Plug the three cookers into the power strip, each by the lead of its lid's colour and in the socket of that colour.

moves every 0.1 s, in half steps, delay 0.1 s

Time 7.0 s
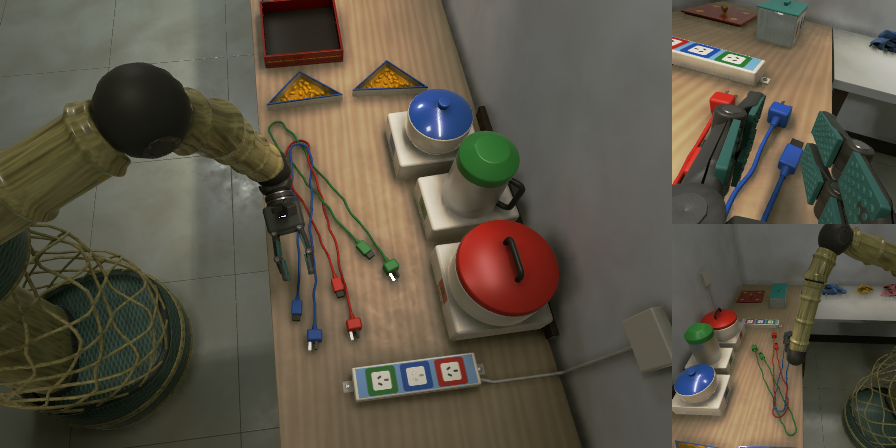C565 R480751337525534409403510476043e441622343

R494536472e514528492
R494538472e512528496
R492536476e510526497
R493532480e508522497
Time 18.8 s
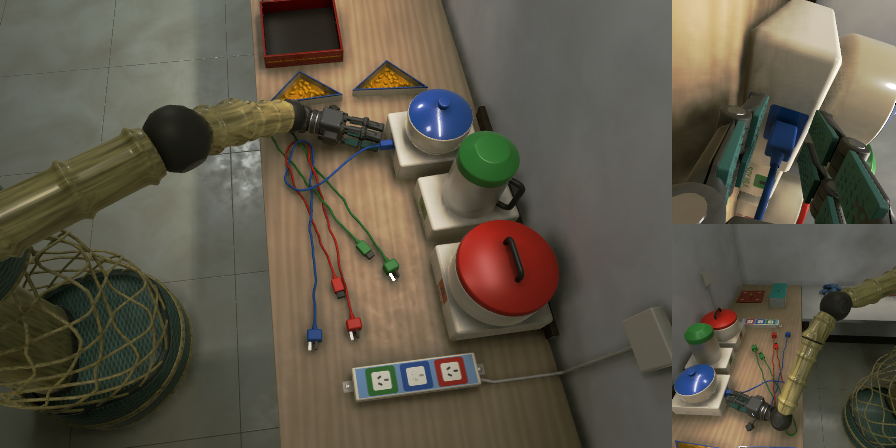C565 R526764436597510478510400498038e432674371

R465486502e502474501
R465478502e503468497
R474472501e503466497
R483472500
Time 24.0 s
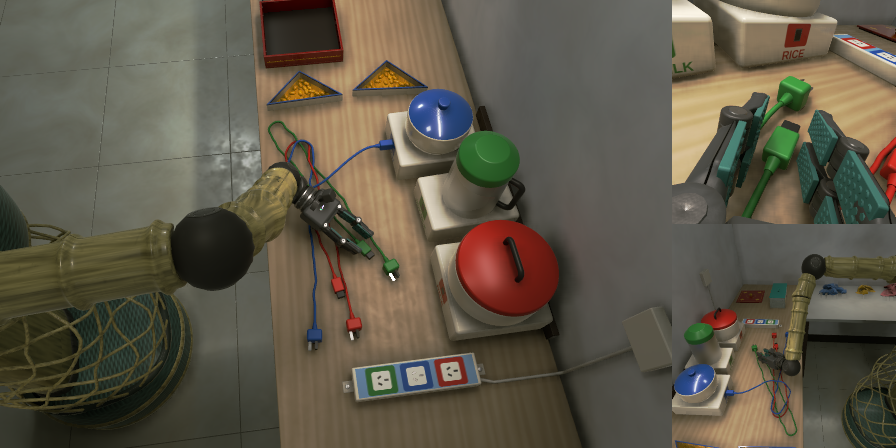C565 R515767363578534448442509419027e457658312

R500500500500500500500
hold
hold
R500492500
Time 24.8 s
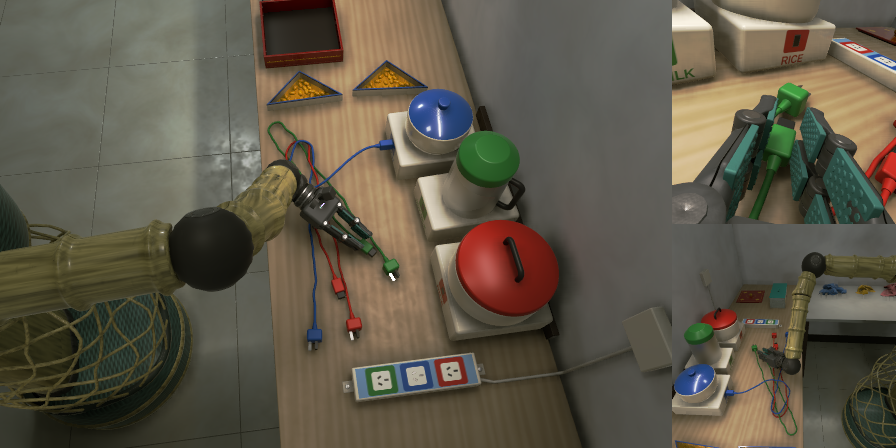C565 R515764363579534448442509419023e457656311

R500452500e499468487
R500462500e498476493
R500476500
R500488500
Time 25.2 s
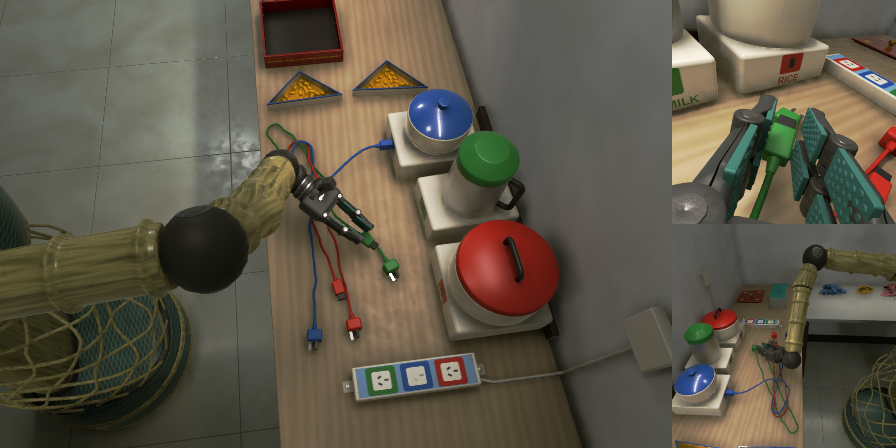C565 R515753363578534448442509419023e457648308

hold
hold
R503494503494500504500
R506486507486502508500
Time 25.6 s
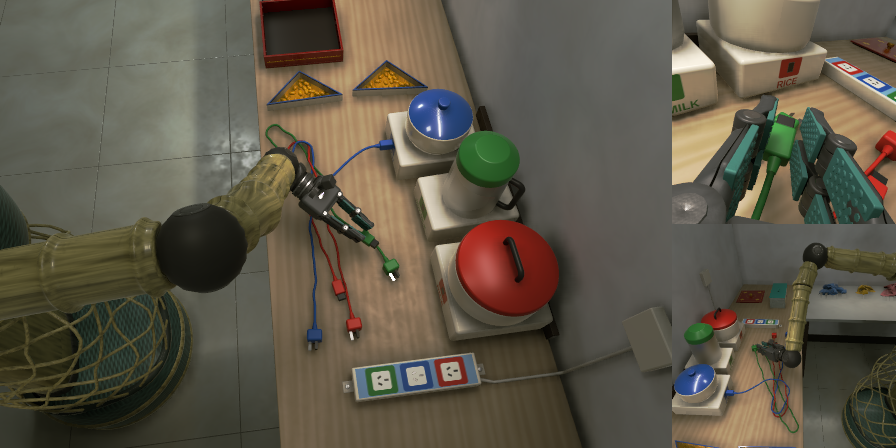C565 R515752363578534448442509419023e457647308

R511478511476502517500
R516474515467500524500e493486536
R518472520459498529500e491490546
R520474521454494531500e488488553
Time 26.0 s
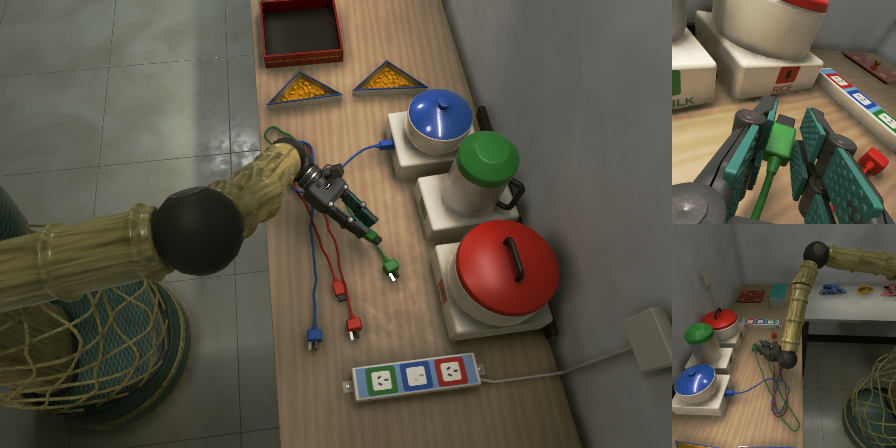C565 R517748365574533442442489419023e456645314

R519482524450490534500e487492557
R517492524448486534500e485496554
R517504524449480532500e487504551
R519512524451476533500e487506551
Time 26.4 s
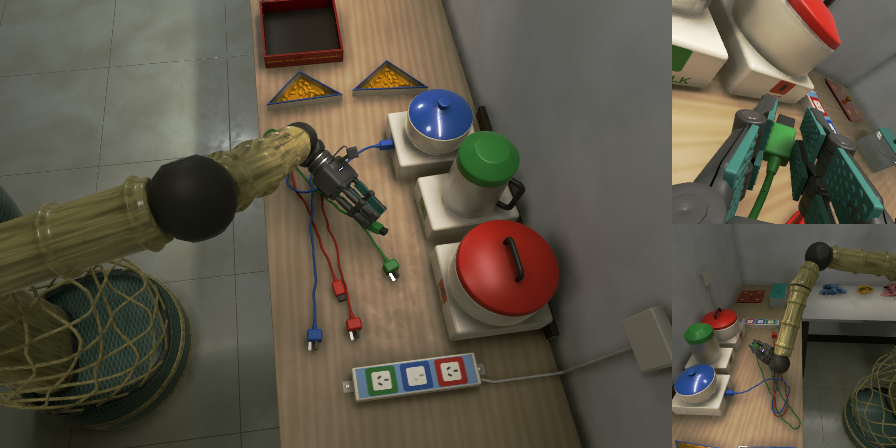C565 R521745370571528435455447428023e453644325

R516520525452472531500e488510549
R517526528453470527500e489514541
R519532529453466523500e489518541
R522536528453464521500e488518543
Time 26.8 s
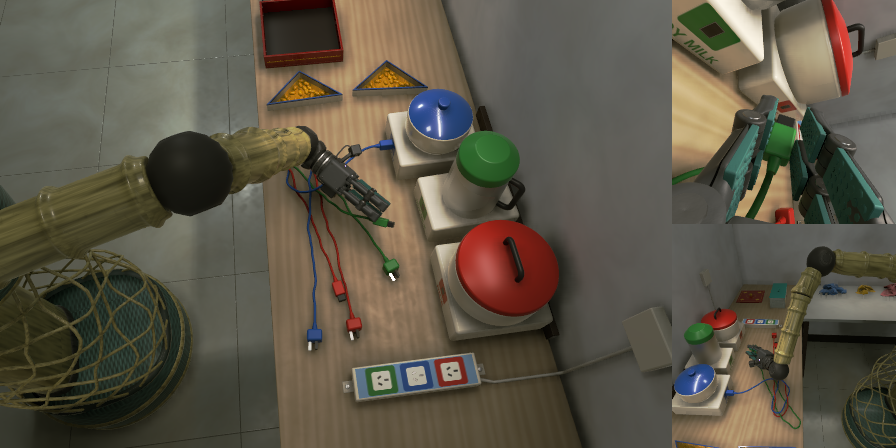C565 R525749375578521441483416448023e450646336

R523542530455462517500e488520538
R525542531456462513500e489526534
R522540528462464509500
R520532525470470506500
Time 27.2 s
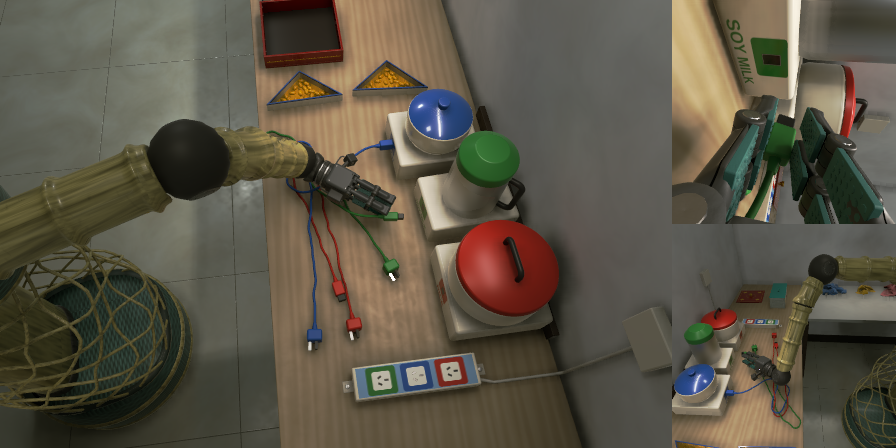C565 R531758382590513458505402479023e447651344

R515524517478478502500
R508514512487486501500
R505506504
hold
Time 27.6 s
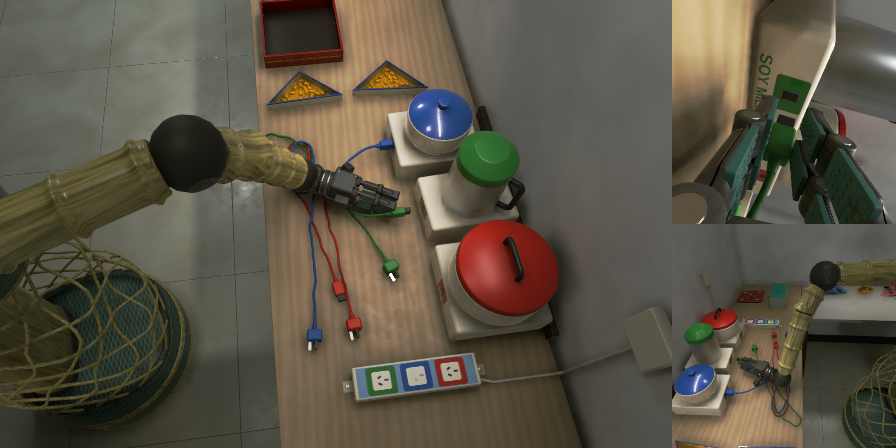C565 R534763386595509471509400498023e445655349

R498500499500498500500
hold
hold
R504498500
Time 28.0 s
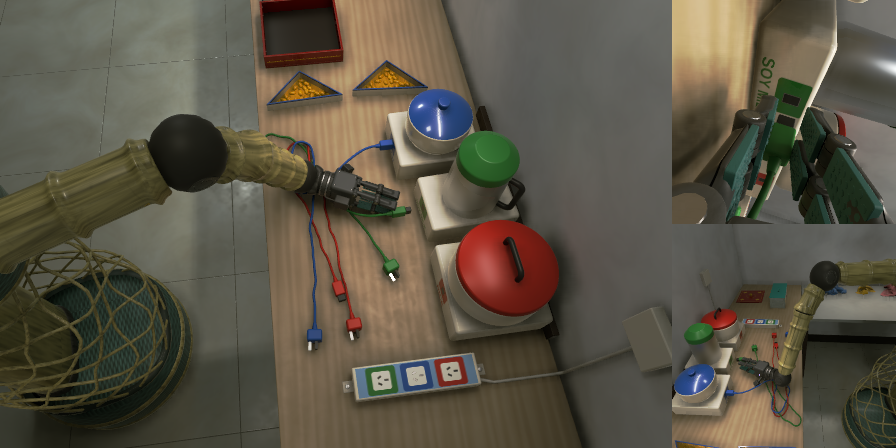C565 R534763386596510472509400498023e445655349

R510498502
R514500503e503510497
R518502505500502500500e504512491
R522500504
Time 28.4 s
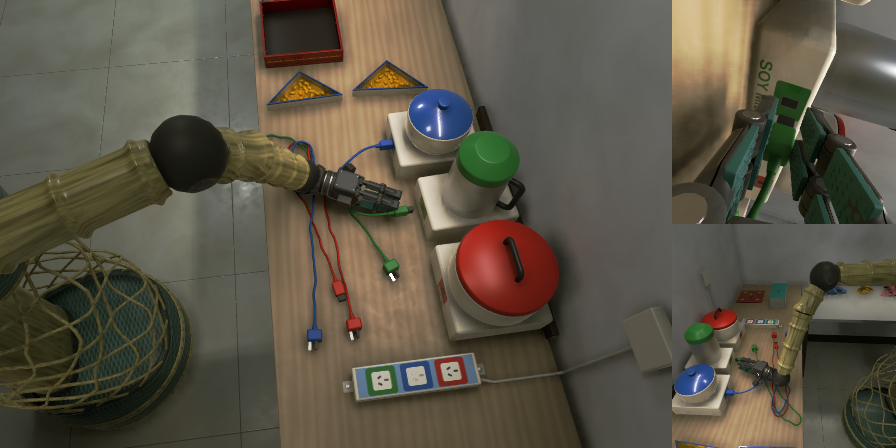C565 R536763386596510472509400498023e445655349

R522502504
R520498503
R516500502
R515498501
